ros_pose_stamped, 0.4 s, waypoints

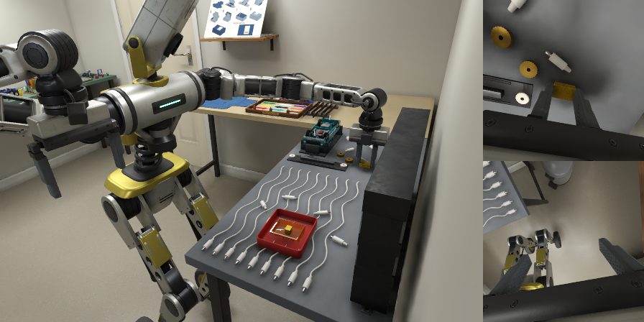R 297 -337 258, 0 0 -100, 0 -100 0, 110. L 544 418 23, 0 0 -100, 99 14 0, 32. Base. Camera 825 -531 510, -59 68 -45, 78 63 -7
right_pose: {position: {x: 0.2967, y: -0.3374, z: 0.2583}, orientation: {x: 1.000, y: 0.000, z: 0.000, w: 0.000}}
right_gripper: {position: 0.1100}
left_pose: {position: {x: 0.5437, y: 0.4183, z: 0.0230}, orientation: {x: -0.655, y: -0.755, z: -0.002, w: 0.001}}
left_gripper: {position: 0.0322}
base: {forward: 0.0000, left: 0.0000, turn_left: 0.000}

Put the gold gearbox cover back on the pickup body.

right_pose: {position: {x: 0.2962, y: -0.3376, z: 0.2584}, orientation: {x: 1.000, y: 0.000, z: 0.000, w: 0.000}}
left_pose: {position: {x: 0.4998, y: 0.4387, z: 0.0684}, orientation: {x: -0.519, y: -0.855, z: 0.001, w: 0.002}}
left_gripper: {position: 0.0270}
base: {forward: -0.0001, left: -0.0001, turn_left: 0.000}
